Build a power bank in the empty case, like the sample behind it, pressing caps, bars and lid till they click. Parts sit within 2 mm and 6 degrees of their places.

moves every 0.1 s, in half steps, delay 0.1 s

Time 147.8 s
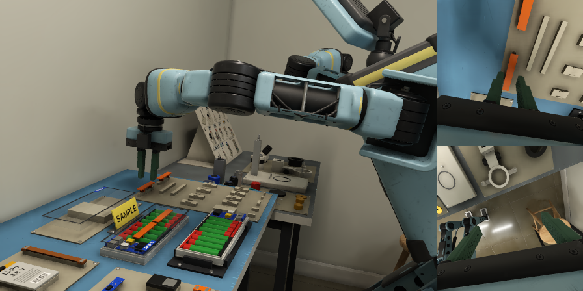C512 R618545662500600501538499593110e569505604 L461584509500600500597500475024e511518453

hold
hold
hold
L499508498
L499516498
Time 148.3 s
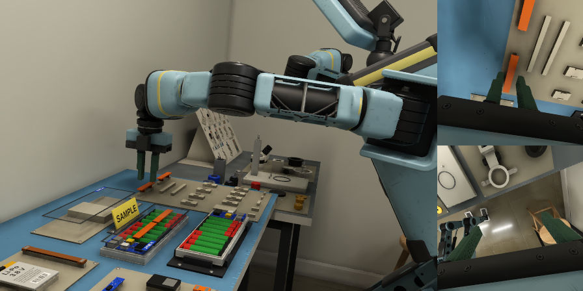C512 R618545662500600501538500593110e569505604 L460585510500600500597500475024e511518453

L499518498
L500514500
L501510502
L500506500
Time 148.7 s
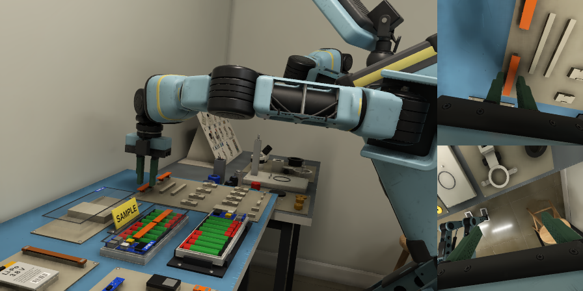C512 R618545662500600501538500593110e569505604 L460588509500600500597500475024e511520453

L500502500
L500500500500500500483
hold
hold
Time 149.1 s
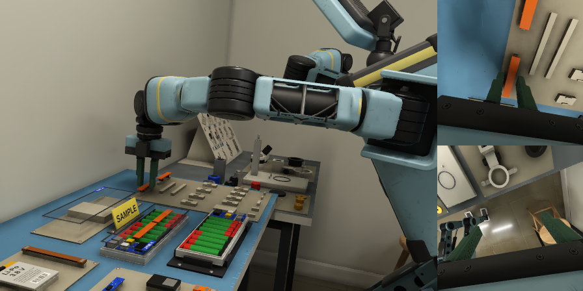C512 R618545662500600501538500593110e569505604 L460589509500600500597500475017e511520454

hold
L500498500
L499484498
L503466492
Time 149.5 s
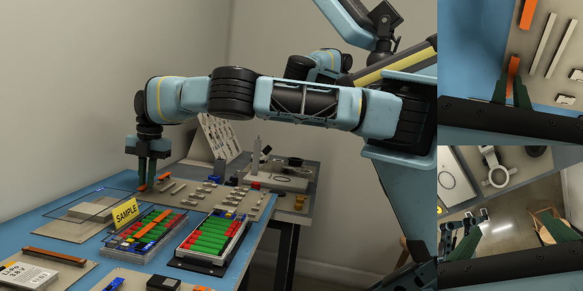C512 R618545662500600500538500593110e569505604 L460588509500600500597500475013e511520454

L518454468
L532452439
L543464416
Re500500500 L551480404e527478391
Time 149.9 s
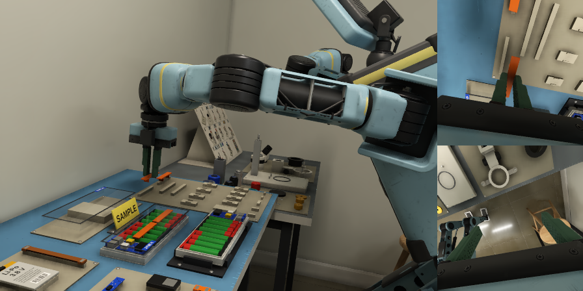C512 R618545662500600500538500593110e569505604 L465579500499600500597501475013e512515444

L553492399
L554498396
L556502395
L554502396
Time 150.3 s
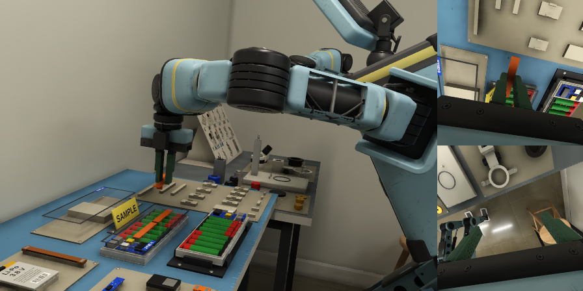C512 R618545662500600500538500593110e569505604 L477577478499600500597501475013e520512419

L555502398
L553500399
L553500399
L554500401
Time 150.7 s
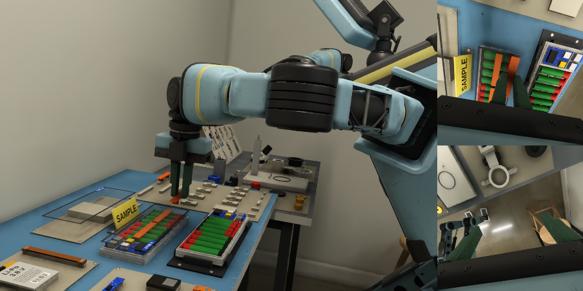C512 R618545662500600500538500593110e569505604 L489577456499600500597501475013e535516398

L550500407
L544500414
L538502425
L533506439
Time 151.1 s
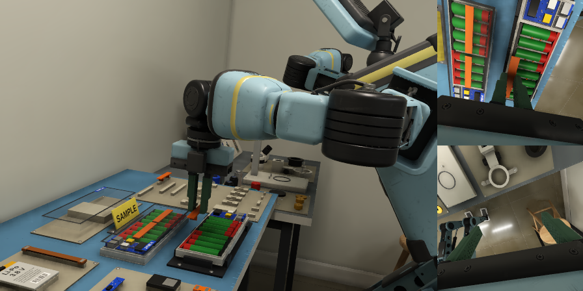C512 R618545662500600500538500593110e569505604 L500577436500600500597500475013e553523383

L525516453
L516522468e534518489
L508522483e515514495
L500518496
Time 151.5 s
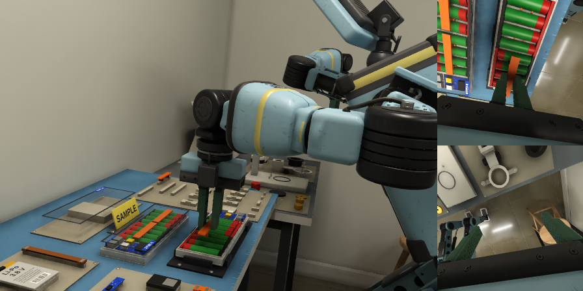C512 R618545662500600500538500593110e569505604 L505581427500600500597500475013e564527378

L500512500
hold
hold
hold
L500506500
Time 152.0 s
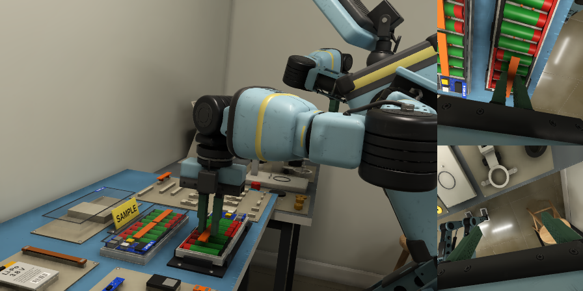C512 R618545662500600501538500593110e569505604 L505583426500600500597500475013e564528377

L500512500
L498514501
L498512501
L500508500
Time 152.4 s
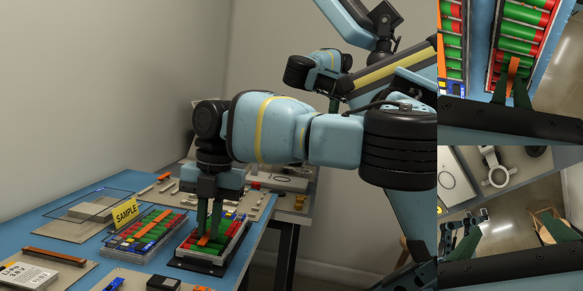C512 R618545662500600501538500593110e569505604 L505586427500600500597500475013e564528378

L500504500
L500502500
hold
hold
L500500500500502500510
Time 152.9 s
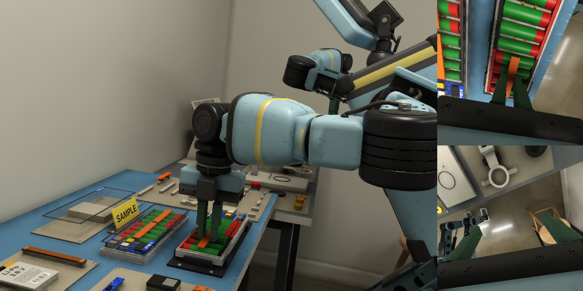C512 R618545662500600500538500593110e569505604 L505586427500600500597500475013e564528378

L500500500500502500507
L500500500500500500500
hold
L500498500
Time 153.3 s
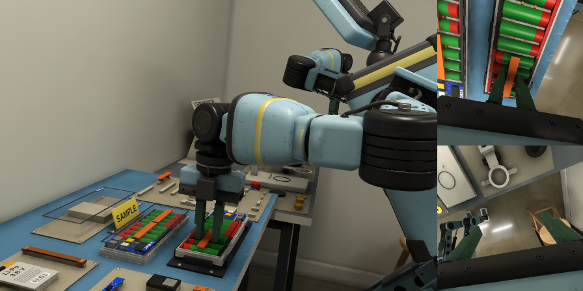C512 R618545662500600501538500593110e569505604 L505586427500600500597500475020e564528378

L500490500
L500488500500498500480
hold
hold
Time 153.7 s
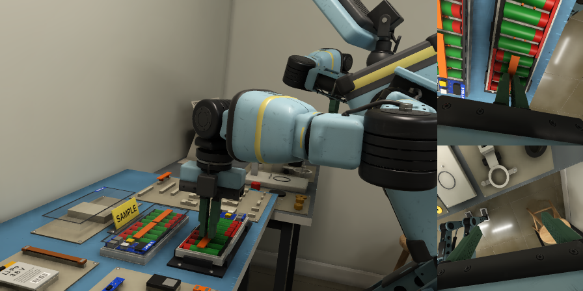C512 R618545662500600500538500593110e569505604 L505585426500600500597500476000e564528378

hold
L500504500
L500512500500502500500
L500522500
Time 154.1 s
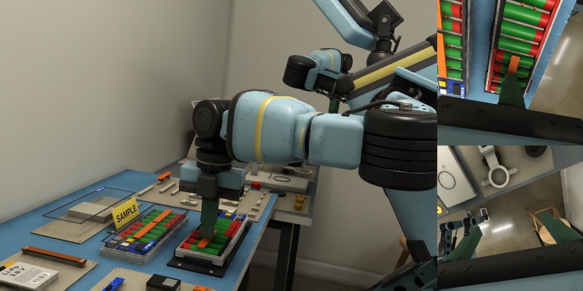C512 R618545662500600500538500593110e569505604 L505585427500600500597500476000e564528378

L500528500
L500532500
hold
hold
L498500501
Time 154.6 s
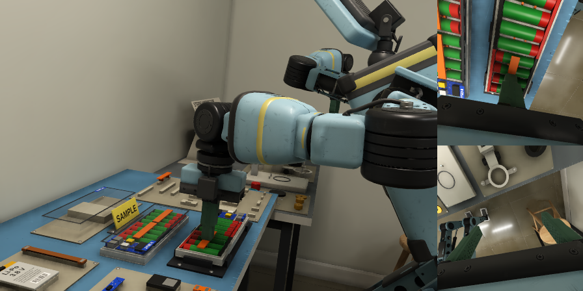C512 R619545662500600500538500593110e569505604 L505586427499600500597501475000e564527378

L497470508500500500500
L485460544
L478470581501500502524
L468488603
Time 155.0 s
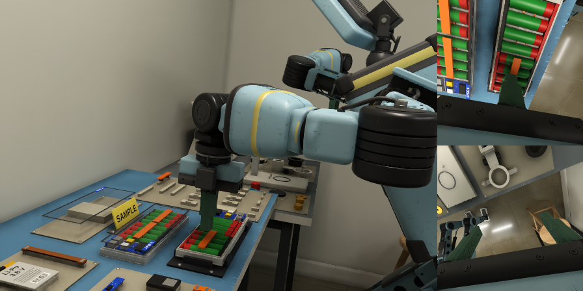C512 R618545662500600501538499593110e569505604 L504581431499600500597501475000e561526379

L462498610
Re499500498 L464500613e406460574
L465500615e413460579
L464498613500500500500e418466590
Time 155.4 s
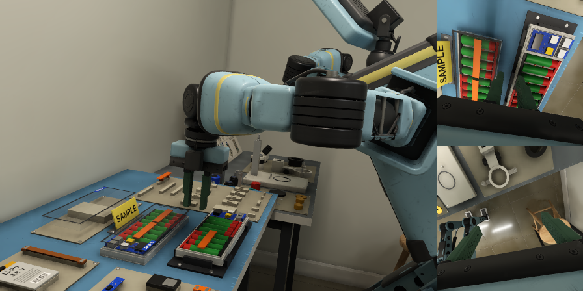C512 R618545662500600501538499593110e569505604 L496580454499600499597501475024e540518392

L464500613
L464500613
L464500613
L464500613
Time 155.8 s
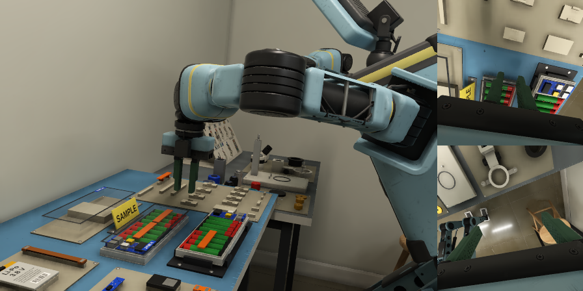C512 R618545662500600501538499593110e569505604 L488580479500600499597500475024e523513413

L464500613e459494611
L464500613e468494613
L464500613
L467502610
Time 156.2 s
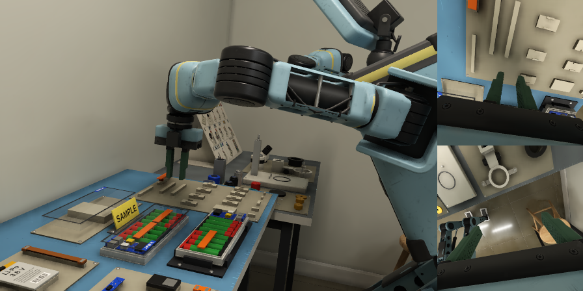C512 R618545662500600501538499593110e569504604 L479579505500600499597500475024e514511438

L466498604
L469500591
L473502581
L477508565502500499500
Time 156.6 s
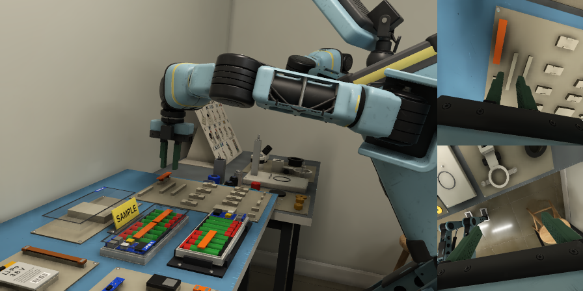C512 R618545662500600501538499593110e569505604 L472579528500600499597500475024e512514463

L481514550
L488520527
L496522511
L498516501
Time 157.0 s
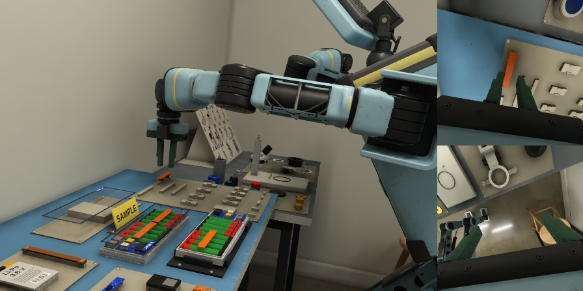C512 R618545662500600501538499593110e569505604 L468582539501600500597499475024e515519478

L498508501
hold
L500502500
hold
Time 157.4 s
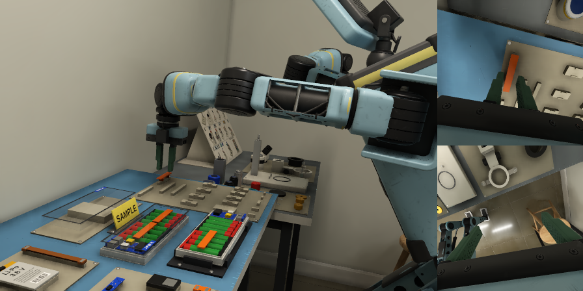C512 R618545662500600500538500593110e569505604 L468585539500600500597500475024e515520479

hold
L500508500
L500516500
L500518500
L500514500
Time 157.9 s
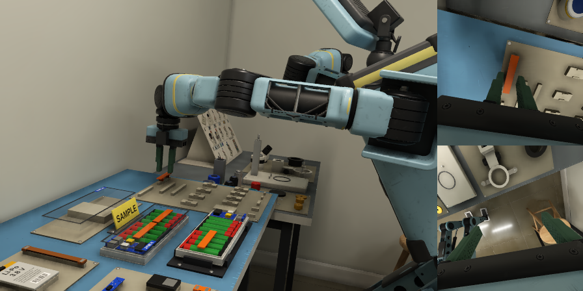C512 R618545662500600500538500593110e569505604 L468586539500600500597500475024e515521479

L500508500
L500504500
hold
L500502500498500501483
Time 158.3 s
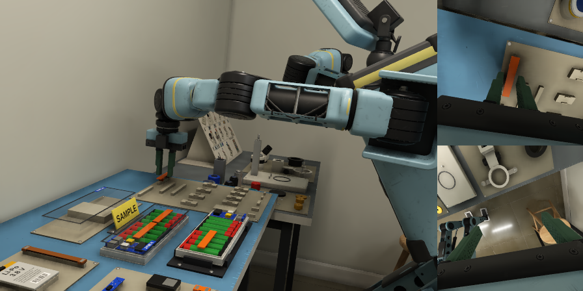C512 R618545662500600501538500593110e569505604 L468588539500600500597500475024e515523479

hold
hold
hold
L499496498
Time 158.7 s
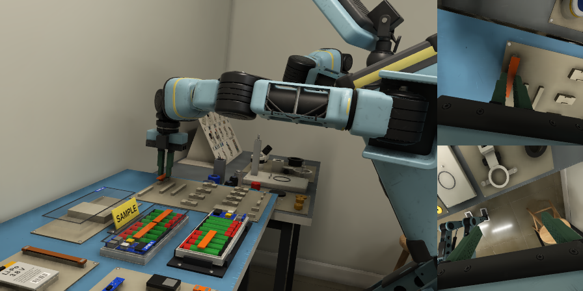C512 R618545662500600500538500593110e569505604 L468589539500600499597500475013e515523480

L501482497
L503466492
L516452464
L532450430
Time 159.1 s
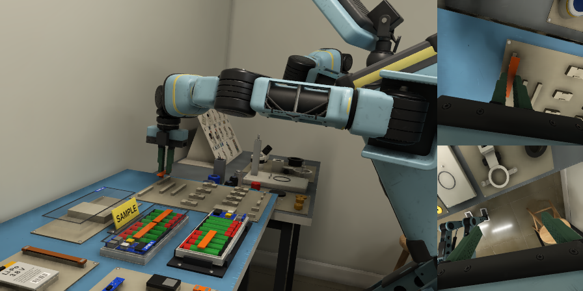C512 R618545662500600500538500593110e569505604 L468585538500600499597500475013e514520478

L541464407e489454375
L548484394
L550496389
L550500389
